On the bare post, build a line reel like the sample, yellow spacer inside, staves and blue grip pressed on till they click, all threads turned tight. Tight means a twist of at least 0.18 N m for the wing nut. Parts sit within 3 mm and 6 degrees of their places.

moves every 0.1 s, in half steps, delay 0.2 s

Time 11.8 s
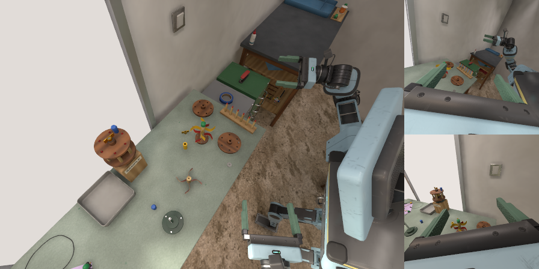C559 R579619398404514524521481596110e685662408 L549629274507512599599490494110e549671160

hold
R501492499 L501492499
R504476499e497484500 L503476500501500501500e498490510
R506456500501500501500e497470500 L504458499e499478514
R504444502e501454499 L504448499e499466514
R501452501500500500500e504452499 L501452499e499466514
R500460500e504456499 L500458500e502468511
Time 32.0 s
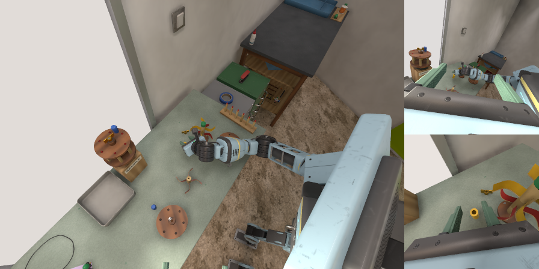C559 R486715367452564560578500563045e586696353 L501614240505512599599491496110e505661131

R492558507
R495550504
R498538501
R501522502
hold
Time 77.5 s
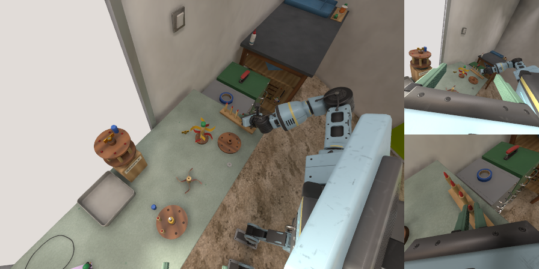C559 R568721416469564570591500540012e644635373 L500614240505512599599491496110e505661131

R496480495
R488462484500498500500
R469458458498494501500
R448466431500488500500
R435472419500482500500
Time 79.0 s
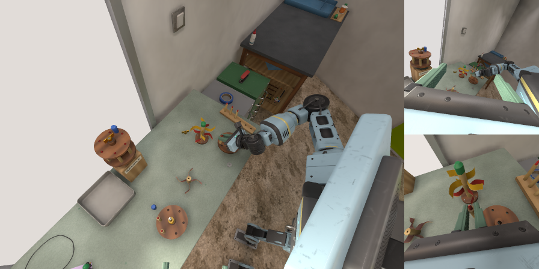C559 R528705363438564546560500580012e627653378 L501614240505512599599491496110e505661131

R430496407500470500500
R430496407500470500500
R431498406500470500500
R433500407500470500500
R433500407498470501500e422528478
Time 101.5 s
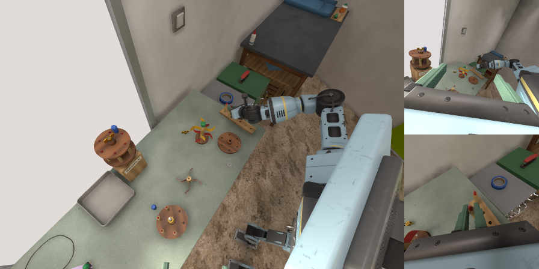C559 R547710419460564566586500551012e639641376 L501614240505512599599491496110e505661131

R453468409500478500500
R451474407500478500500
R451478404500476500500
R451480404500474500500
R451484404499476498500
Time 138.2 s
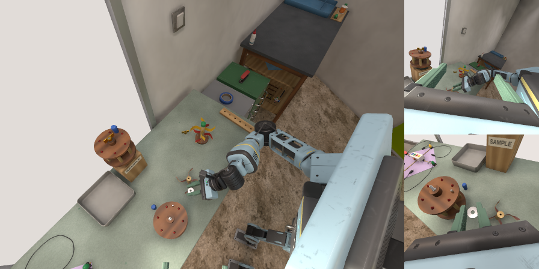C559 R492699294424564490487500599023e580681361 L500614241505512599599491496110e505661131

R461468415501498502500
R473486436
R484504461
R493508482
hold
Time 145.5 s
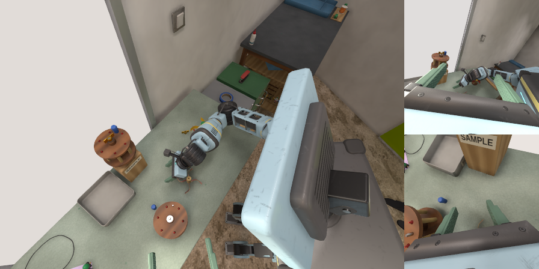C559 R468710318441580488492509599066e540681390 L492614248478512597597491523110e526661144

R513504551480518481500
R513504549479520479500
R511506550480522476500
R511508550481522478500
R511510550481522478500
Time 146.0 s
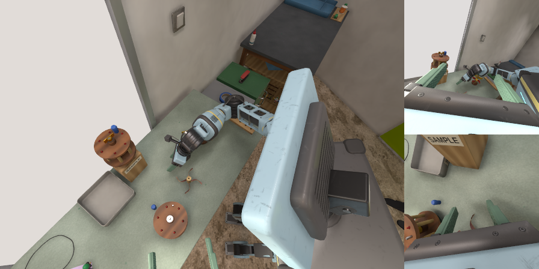C559 R471710332452586482509525596066e549676398 L492614248478512597597491523110e526661144

R513510549483522477500
R511510550484524476500
R511510550484524476500
R509510551483522475500
R509512551485522474500
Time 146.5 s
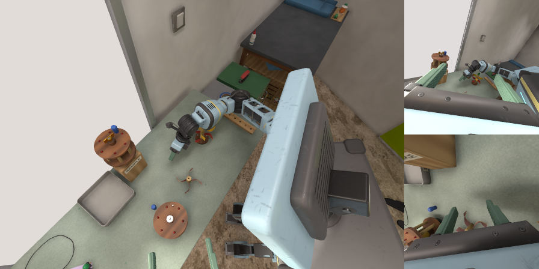C559 R474713346467591475536536586066e555672403 L492614248478512597597491523110e526661144

R509512551488524475500
R509512551488524475500
R509512551488524475500
R509512551490524474500
R511512550490522474500
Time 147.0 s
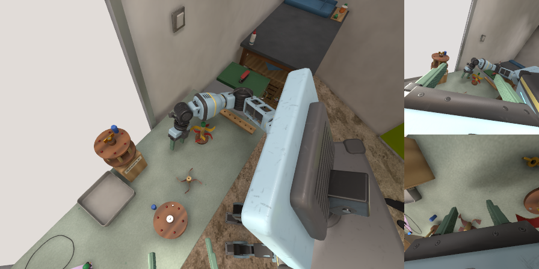C559 R476716360483593468562535571066e557670405 L492614248478512597597491523110e526661144

R512512548492522473500
R512512548492524473500
R513512547493524472500
R517512545495522471500
R519512544495522471500
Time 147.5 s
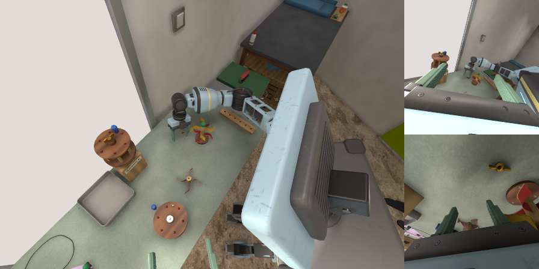C559 R479720375501592460584521550066e555670404 L492614248478512597597491523110e526661144

R520514546496522473500
R522516547497516479500
R523514544498510487500
R516508530
hold
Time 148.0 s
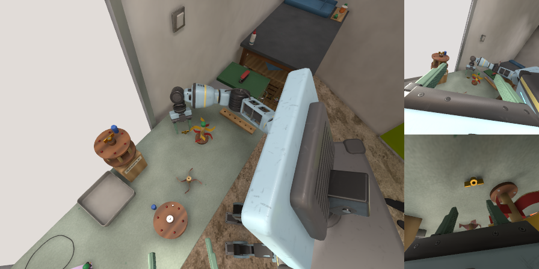C559 R484723386514588456594502534066e553670403 L492614248478512597597491523110e526661144

R500502500500500500500
hold
R498502501500500500496
R491506513502500499500
R484514523
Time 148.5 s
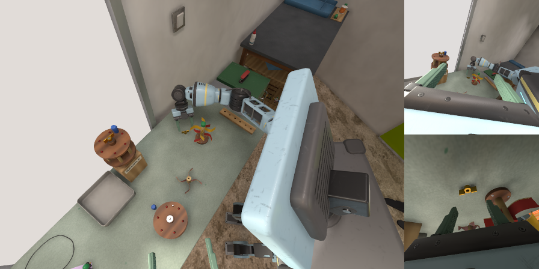C559 R486725390515588455595500532066e554670404 L492614248478512597597491523110e526661144

R486526518
R495536507
R503540496
R506538488
R507530486
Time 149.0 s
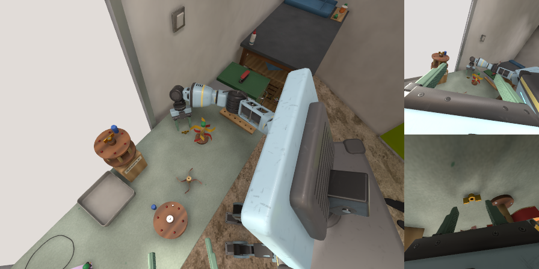C559 R483730393516588456595499532062e550672401 L492614248478512597597491523110e526661144

R507522486
R504516489500498500500
R503514496
R500510500
hold
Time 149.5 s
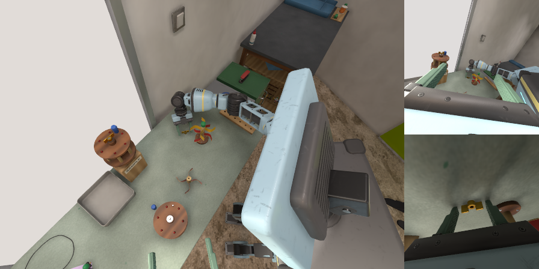C559 R485737390516588456594500533062e551675400 L492614248478512597597491523110e526661144

R500510500501500497460
R500510500501500497460
R502510499501500497460
R510508502503500496460
R510508502503500496490
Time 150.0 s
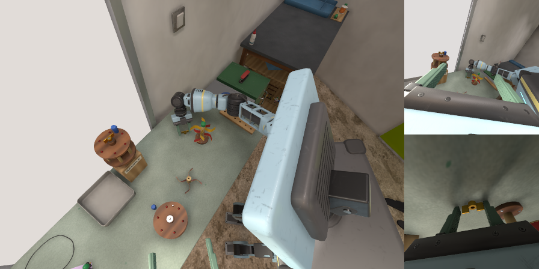C559 R483738390515588455594501533046e550675400 L492614248478512597597490523110e526661144

R507508501501500497490
R505508502500500496490
hold
hold
hold
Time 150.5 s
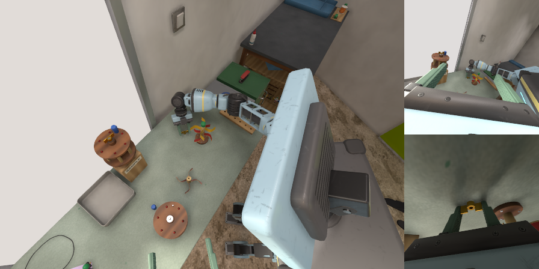C559 R484737390515588455594501533045e551675400 L492614248478512597597491523110e526661144

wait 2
R499486507
R493462514
R485434514e488468508
R483420510
R488408494500496500500
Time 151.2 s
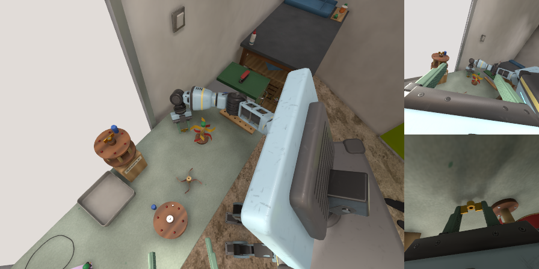C559 R483730392516588456594499533045e549672401 L492614249478512597597491523110e525661144

R495402476500494500500
R499404456500490500500
R498412441500486500500e492466506
R499426428499482498500e484460503
R497434419497480499500e479458499
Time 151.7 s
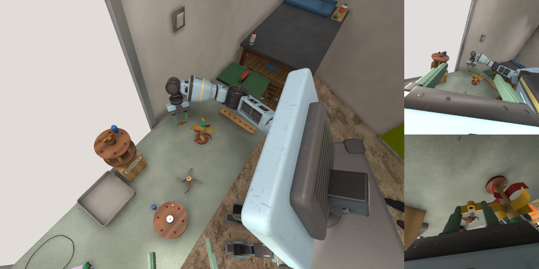C559 R481707386518589457592500538045e548666403 L492614249478512597597491523110e525661144

R497448410497480499500e476470492
R496456404500482500500e469474486
R496466400500482500500e464482480
R496470398498480501500e457482474
R495478396497480499500e454482469
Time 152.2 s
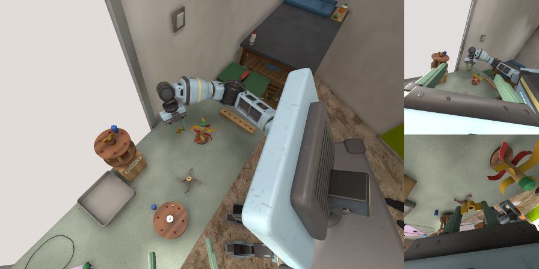C559 R481692362526589462584499554045e542656401 L492614249478512597597491523110e526661144

R495482396499480498500e451488462
R497486395500480500500e447496454
R497492395500480500500e446500448
R495494396498480501500e448486447
R494496394498482501500e450484442
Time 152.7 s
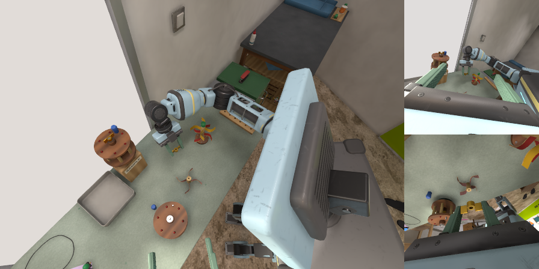C559 R480686334533588467572499569045e529653392 L492614249478512597597491523110e526661144

R497498395500482500500e451494435
R497502395500480500500e450500424
R495506396500480500500e453502420
R494508394498480501500e457500414
R497512395500478500500e463502409
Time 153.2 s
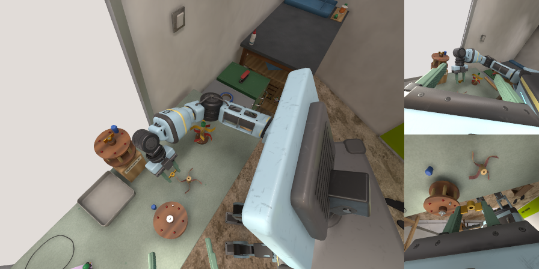C559 R479686302539588474556499583045e513651370 L492614249478512597597491523110e526661144

R497510395500478500500e466498401
R496516398500478500500e473500398
R496520402498480501500e480500399
R498524426498488501500
R499530452500494500500
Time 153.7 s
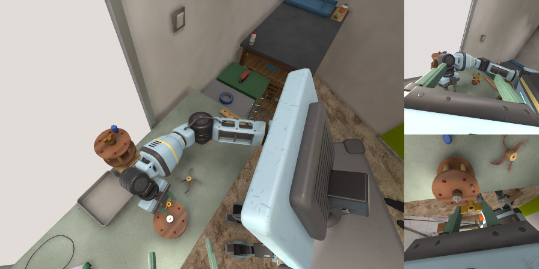C559 R478690274544588482538499592045e504650343 L492614248478512597597491523110e525661144

R499522479
hold
hold
hold
hold
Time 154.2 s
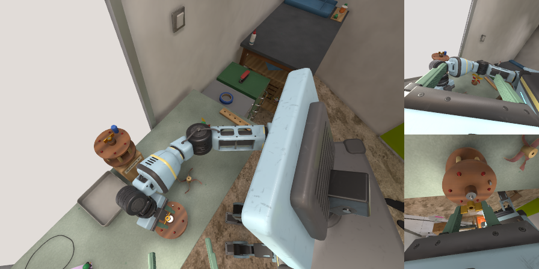C559 R478694268545588484536499593045e504652336 L492614249478512597597491523110e526661144

hold
hold
R501500502
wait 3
R504510500
R507518501
R504520500
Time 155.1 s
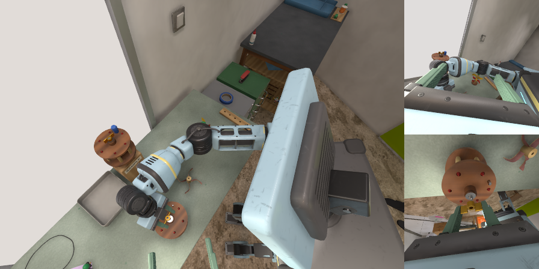C559 R478694268545588483536499593045e504653336 L492614248478512597597491523110e526661144

R502516499
R500516500
R500518500
R499508498
hold
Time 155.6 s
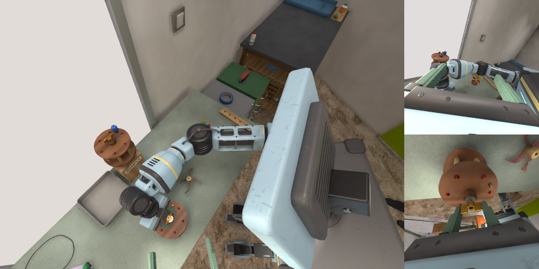C559 R480699268545588483536500593045e504655337 L492614249478512597597491523110e526661144

hold
R499508498501500502511
hold
hold
hold
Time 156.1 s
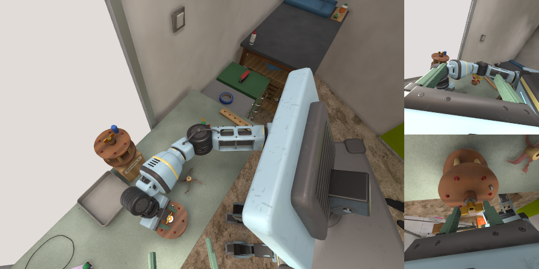C559 R479700268544588484536499593056e504656337 L492614248478512597597490523110e526661144

R500498500500500504500
R498496501503500512500
R496494502508500521500
R496492502510500526500
R496492502511500528500
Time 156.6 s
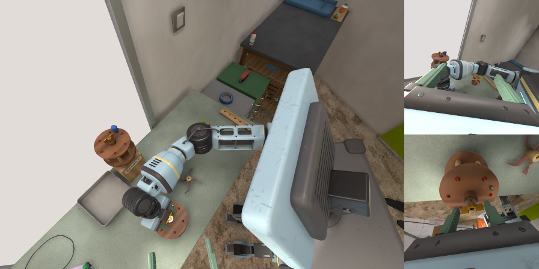C559 R479699268537592486536500593056e504654339 L492614248478512597597491523110e526661144

R496494502512500530500e498472514
R495496503512500530500
R494498501512500530500
R496500500510500526500
R498500501508500521500
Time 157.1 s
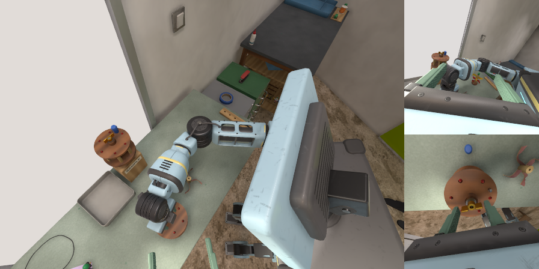C559 R478698269513599495536500593056e504649342 L492614249478512597597491523110e525661144

R506500499503500512500
R520500495
R528502498501500502500
R526500508
R514500515500496500500
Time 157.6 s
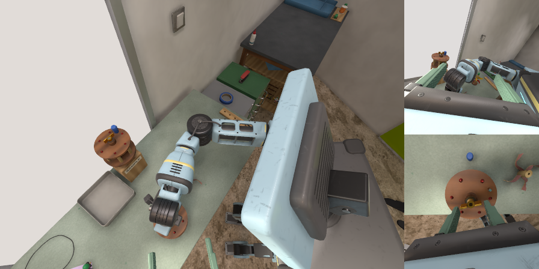C559 R481698268500600500536500593056e504647342 L492614249478512597597491523110e525661144

R493500514499492498500
R473500513501488497500
R455500517502486499500
R455500526500486500500
R466500541500486500500
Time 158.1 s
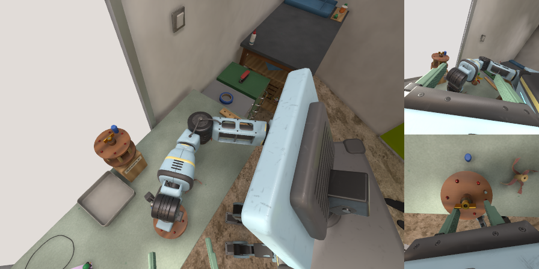C559 R478698272500600500528500596056e504647345 L492614248478512597597491523110e525661144

R482500537500490500500
R494500520
hold
hold
R516502515500494500500e505494520
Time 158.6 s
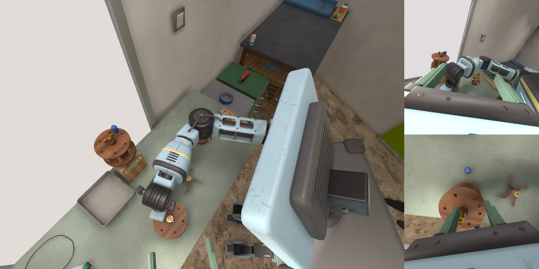C559 R473698278500600500521500598056e505647350 L492614249478512597597491523110e525661144

R530502526500488500500
R544500517500486500500
R548502499500486500500
R540502477502486499500
R523500460501486497500
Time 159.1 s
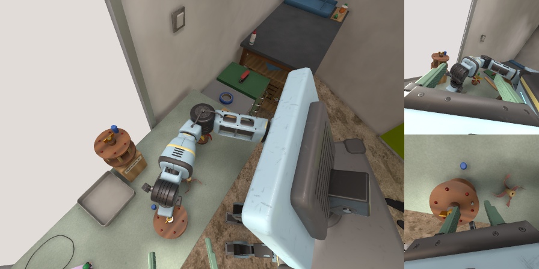C559 R480698282499600500513500599056e506646355 L492614249478512597597490523110e526661144

R498500454499484498500
R476500458499484498500
R454500473500486500500
R445498491500486500500
R448498516498486501500
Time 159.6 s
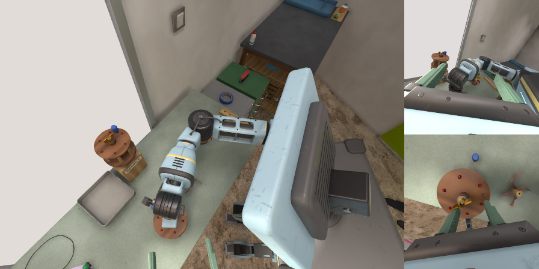C559 R479698272500600500499500600056e504647346 L492614249478512597597491523110e526661144

R461500534498488501500
R486502544500488500500
R510502544501486502500e508494545
R532500534501486502500
R546500518502486499500
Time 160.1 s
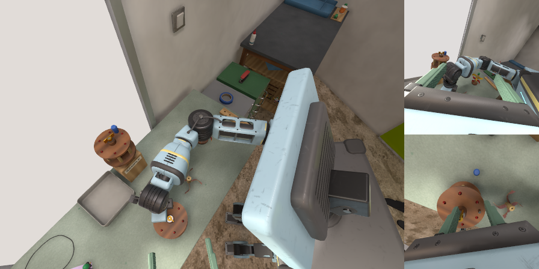C559 R472698279499600500486500599056e505646350 L492614248478512597597491523110e526661144

R548500493502486499500
R537502471500486500500
R515502457500486500500
R493502452499486498500
R469500459499486498500
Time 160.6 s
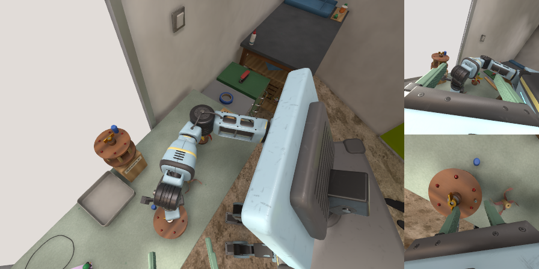C559 R481699277499600500473500596055e505646351 L492614249478512597597491523110e525661144

R451500472500486500500
R445498495500486500500
R451500519500486500500
R471500536500488500500
R493500545500488500500e506494539
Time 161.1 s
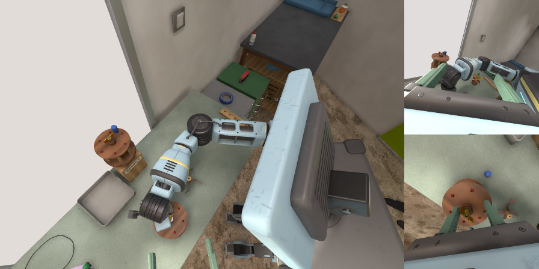C559 R470699272500600500460500592056e504646343 L492614248478512597597491523110e525661144

R518500542501486502500e509494547
R536502534501486502500e511498546
R545500510500486500500
R545502487499486498500
R530500466500486500500
